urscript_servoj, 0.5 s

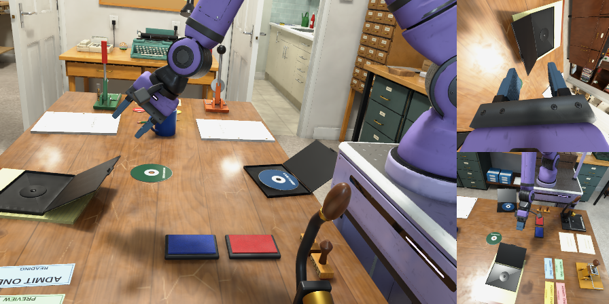R joints 30 38 16 119 7 -16 71, 847 -241 227, 63 -9 -77, 76 -12 64, 51. Camera 769 551 499, -16 -91 -38, -99 13 10
servoj([0.5181, 0.6704, 0.2720, 2.0779, 0.1193, -0.2738, 1.2349])
rq_move(117)

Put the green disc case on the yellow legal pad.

halt
